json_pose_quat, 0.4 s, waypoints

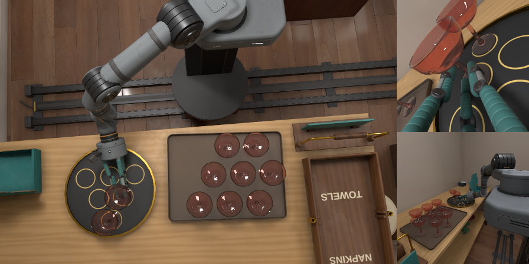R 591 -397 897, 94 12 -33, 12 -99 0, 26. Base. Camera 617 -128 2253, -17 2 -99, 8 100 1
{"arm": {"position": [0.591, -0.397, 0.897], "rotation": [0.035, -0.813, -0.052, -0.579], "gripper": 0.026}, "base": [0.000, 0.000, 0.000]}

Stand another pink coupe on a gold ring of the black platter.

{"arm": {"position": [0.533, -0.371, 0.910], "rotation": [0.057, -0.832, -0.095, -0.544]}}
